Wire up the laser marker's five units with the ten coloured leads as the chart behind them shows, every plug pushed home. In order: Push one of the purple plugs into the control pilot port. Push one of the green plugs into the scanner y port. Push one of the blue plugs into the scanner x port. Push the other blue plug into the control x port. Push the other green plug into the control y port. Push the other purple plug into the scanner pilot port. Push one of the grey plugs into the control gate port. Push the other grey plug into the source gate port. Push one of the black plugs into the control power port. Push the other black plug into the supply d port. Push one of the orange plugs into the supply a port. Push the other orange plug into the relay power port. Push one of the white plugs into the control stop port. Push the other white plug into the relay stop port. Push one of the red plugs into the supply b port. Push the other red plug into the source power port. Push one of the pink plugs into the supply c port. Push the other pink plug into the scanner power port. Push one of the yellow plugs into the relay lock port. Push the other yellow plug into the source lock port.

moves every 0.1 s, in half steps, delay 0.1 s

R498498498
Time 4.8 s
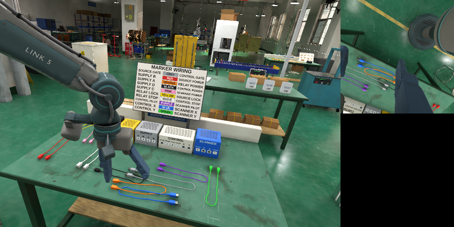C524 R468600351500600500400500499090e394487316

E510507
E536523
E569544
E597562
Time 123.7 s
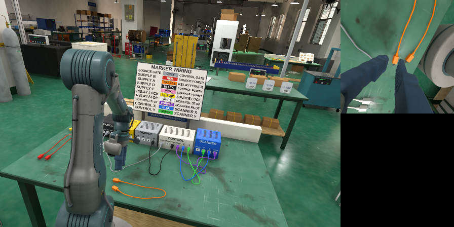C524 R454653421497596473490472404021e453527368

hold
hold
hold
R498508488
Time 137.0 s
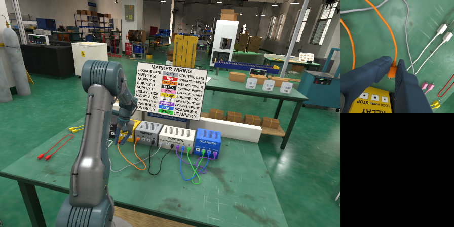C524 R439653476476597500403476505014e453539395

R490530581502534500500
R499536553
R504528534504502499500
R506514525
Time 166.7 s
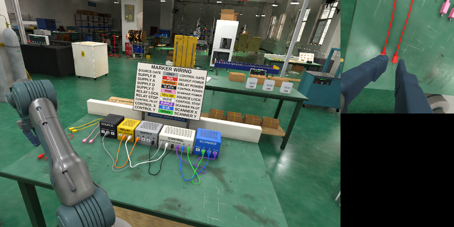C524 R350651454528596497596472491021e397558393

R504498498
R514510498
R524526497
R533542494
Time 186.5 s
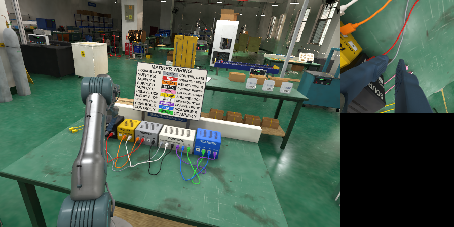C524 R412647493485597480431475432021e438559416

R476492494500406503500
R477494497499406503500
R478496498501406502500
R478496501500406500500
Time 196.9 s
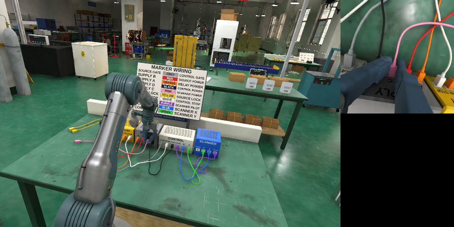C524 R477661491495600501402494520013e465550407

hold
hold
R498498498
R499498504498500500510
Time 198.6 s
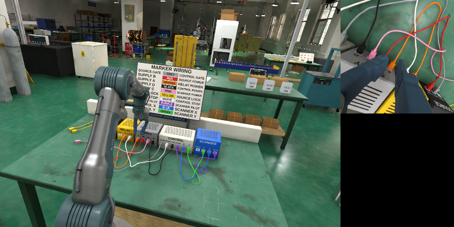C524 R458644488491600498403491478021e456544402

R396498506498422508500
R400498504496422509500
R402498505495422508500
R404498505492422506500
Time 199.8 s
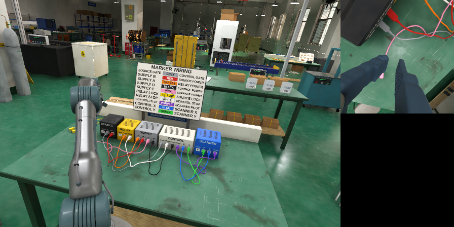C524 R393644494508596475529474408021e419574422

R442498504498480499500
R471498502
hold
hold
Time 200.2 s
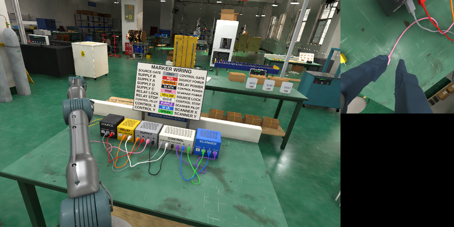C524 R382644495512596475541472413021e413584425

hold
hold
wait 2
R506498496
hold
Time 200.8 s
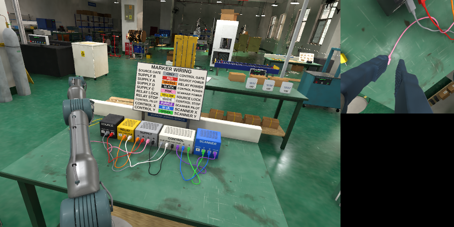C524 R382644495512596475540472413021e414583425

hold
hold
R489512480500502500500
R476534464500504500500
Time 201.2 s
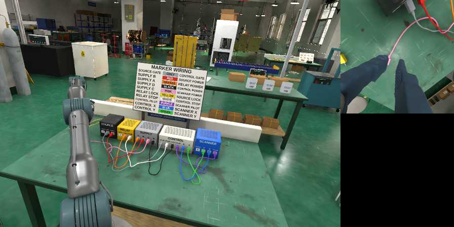C524 R382645495512596475540472413021e414582424

R471562460500508500500
R475582470502512501500
R486576486
R495552496500504500500
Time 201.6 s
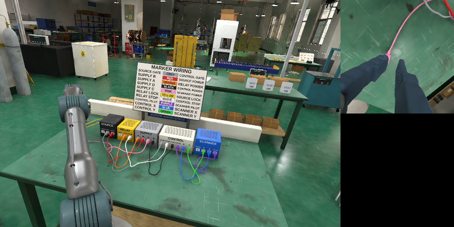C524 R376659488510596474534472410021e411579421

R501524498
R501506498
hold
hold
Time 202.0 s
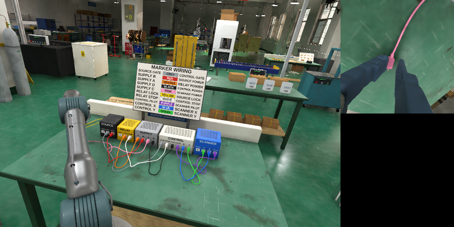C524 R376664489510596474534472410021e411581422

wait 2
R503500499
R503504499
R503508499
R501508498
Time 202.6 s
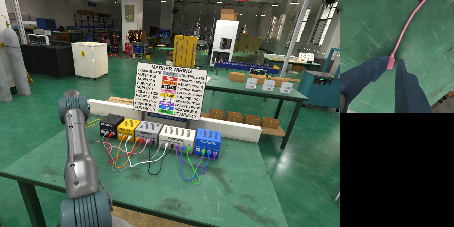C524 R376665489510596474534472410021e411581422

R501508498
R501508498
R504506499
R508500501
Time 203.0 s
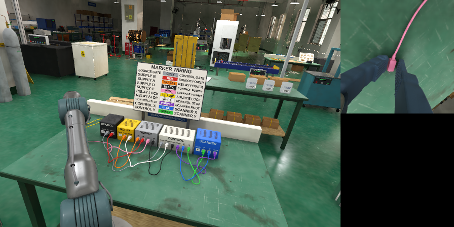C524 R376668489510596474534472410021e411582423

R510496501
R512496502
R512498502
R509502503
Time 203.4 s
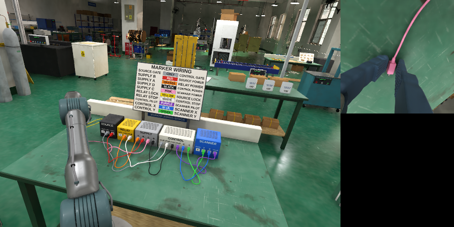C524 R378668490510596474534472410021e412582423

R506502502
hold
hold
R503498499502502501479
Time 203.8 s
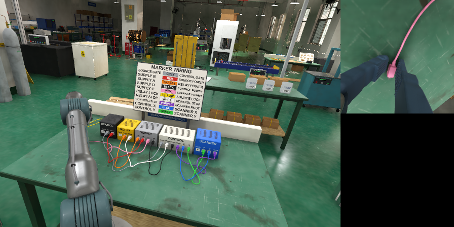C524 R378669490510596474534472410021e412583423

hold
R501498496500500500500
hold
hold
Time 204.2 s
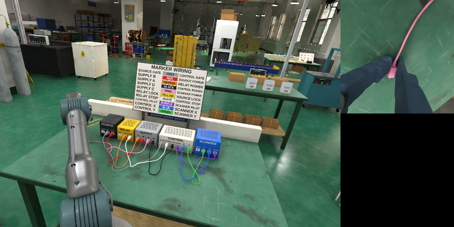C524 R378669490510596474533472410013e412582423

hold
R503472497
R504446489499502502500
R508428456501510503500
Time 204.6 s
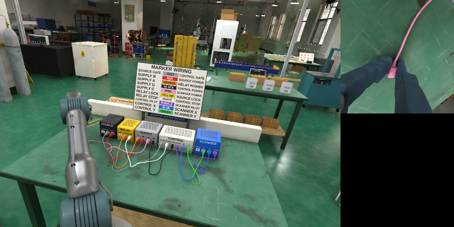C524 R378664490509596474533473410013e413580422

R517434417502516501500
R522452386502522501500
R524478372502524501500
R524496368500528500500
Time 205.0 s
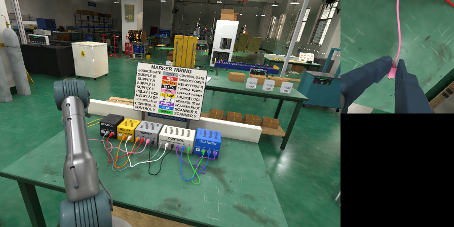C524 R382655469505597476520475405013e419555406

R528500367500530500500
R542498374502532500500
R560494384502534500500
R583492401502536500500
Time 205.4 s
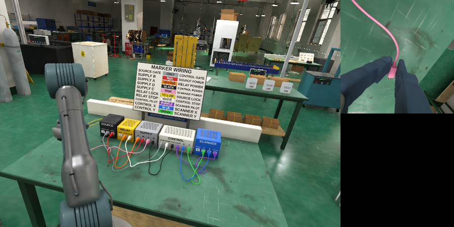C524 R390655442499597477498477403013e428538387

R602490421502536498500
R616488440502538498500
R621488449502538498500
R624488453503540497500
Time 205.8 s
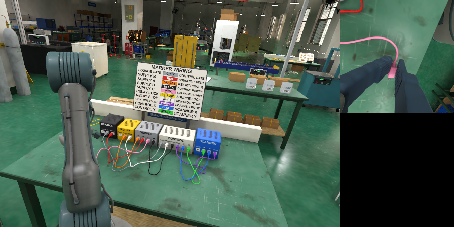C524 R413653428493598480471479407013e442529371

R624488456503540497500
R627486462503540497500
R628484468502542495500
R629482480503542493500
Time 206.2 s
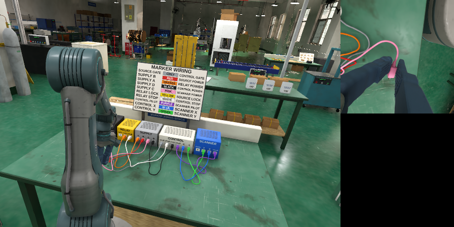C524 R439650420488598486445482419013e451525356

R629480491503542493500
R632476501502542493500
R633474509501542493500
R633474515501540493500
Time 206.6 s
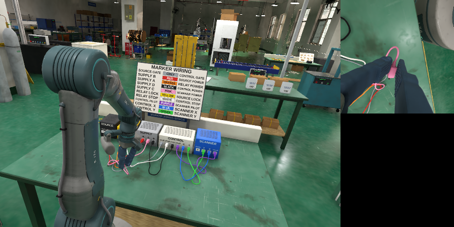C524 R466646419487599492422485439013e455524351

R631474515500540493500
R632474516501540491500
R632474517502540492500
R633476520501538494500
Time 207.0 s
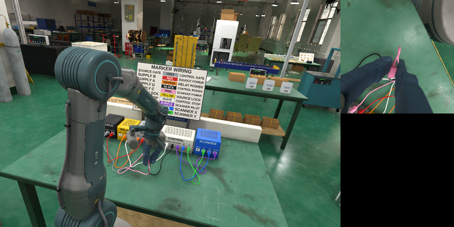C524 R493641422488599496407488464013e461525355

R633480527500536494500
R627492543500536494500
R620506559500534492500
R610520575501532494500
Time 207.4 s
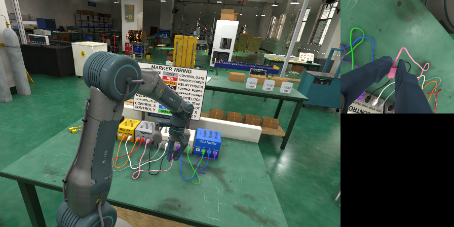C524 R522640432491600499401491492013e473529366

R600530588501532494500
R595536595500530494500
R590540598502526494500
R584546596502522494500
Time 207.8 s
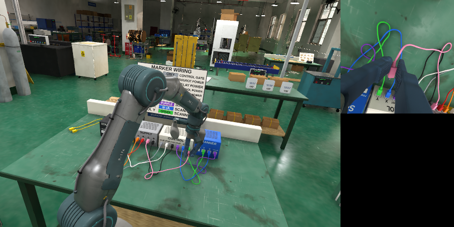C524 R539647449493600499401493511013e488540383

R573552590502520496500
R548554571
R524550548504504497500
R509532535
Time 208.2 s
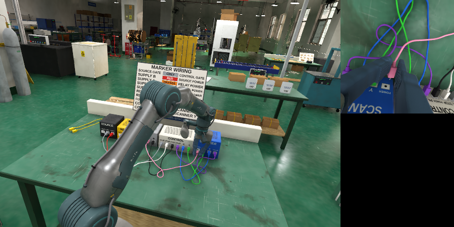C524 R550658464494600500402494520013e498553396

R506516529
R504506518
hold
hold
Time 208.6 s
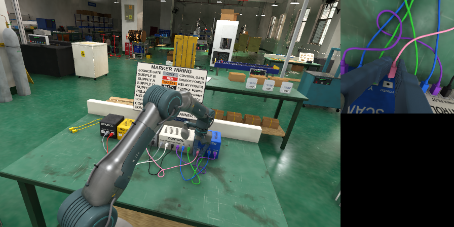C524 R551661468495600501402495520013e499557399

hold
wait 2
R496496499
R494496499
hold
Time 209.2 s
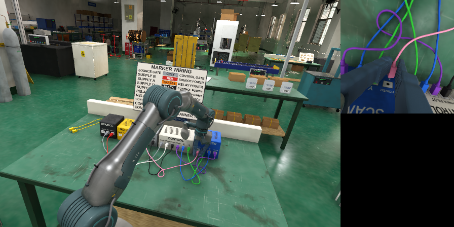C524 R550661468495600501402495520013e499556399

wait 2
R500498500
R501498504
R501498506
R501498506
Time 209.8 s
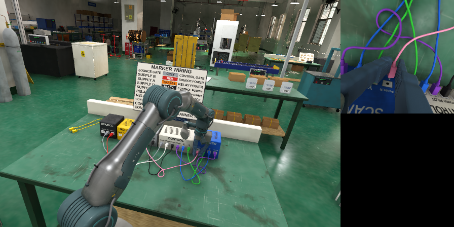C524 R551661469495600501402495520013e499557400

R501498506
R500496508
R500496508
R500496510
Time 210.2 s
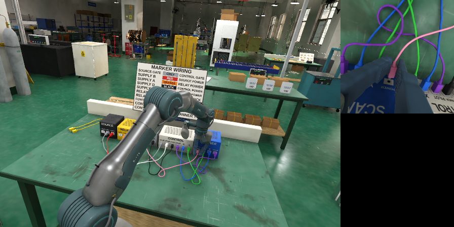C524 R551661470495600501402495520013e500559401

R501496512
R500496510
R500496510
R501498512
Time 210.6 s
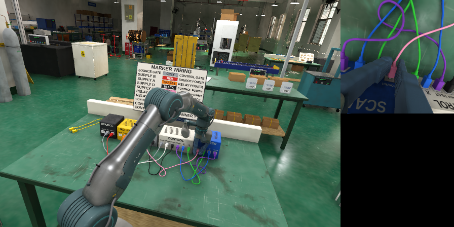C524 R551661472495600500402495520013e500560402

R501498514
R502498518
hold
R499496504
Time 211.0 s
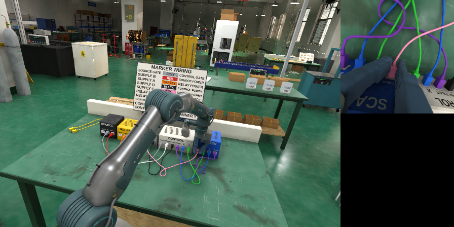C524 R552661474495600500402495520012e501562404

R498498500
R497496497
R497496495
hold
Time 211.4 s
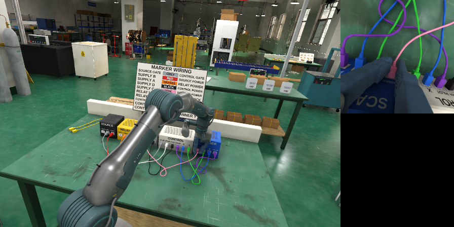C524 R552661474495600501402495520013e500561403

hold
R498496498
R499496504500500500510
R499496504500500500504
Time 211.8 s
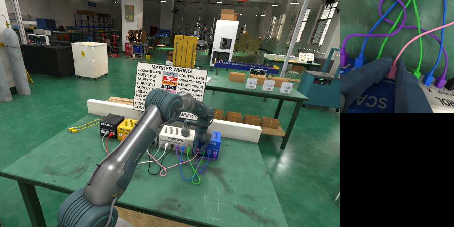C524 R552661474495600501402495520013e500561403

R498496502
R500496498
R499494494
R496482493
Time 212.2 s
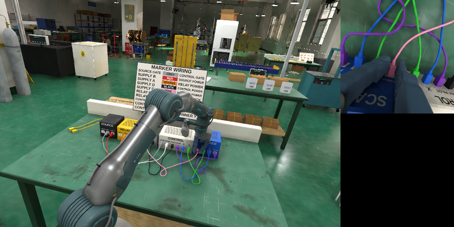C524 R551661474495600501402495520016e500561403

R496470491
R496458491
R495454487
R494442471
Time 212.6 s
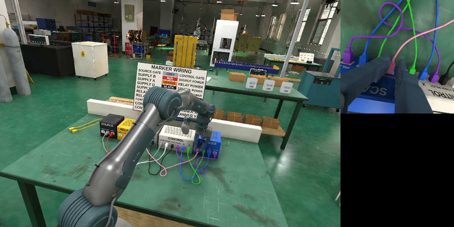C524 R551653473495600501402495520017e499557400

R490434453
R487446450
R489466457
R495486475
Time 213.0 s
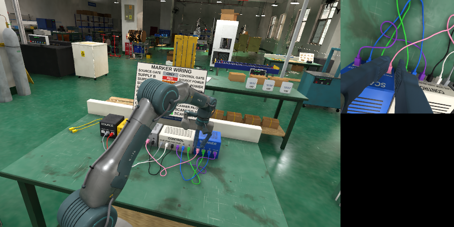C524 R549643464495600501402495520017e495549392

hold
hold
hold
hold
